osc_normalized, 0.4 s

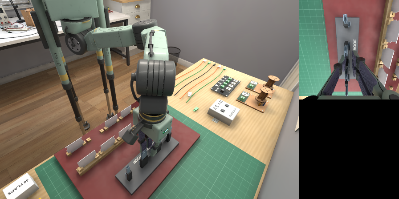R 833 64 76, 0 0 -100, -94 -34 0, 16. Base. Camera 1049 -68 487, -65 37 -66, 46 89 4

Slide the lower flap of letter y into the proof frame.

[-0.013, -0.003, 0.157, 0.000, 0.000, 0.000, 0.73, 0.000, 0.000, 0.000]
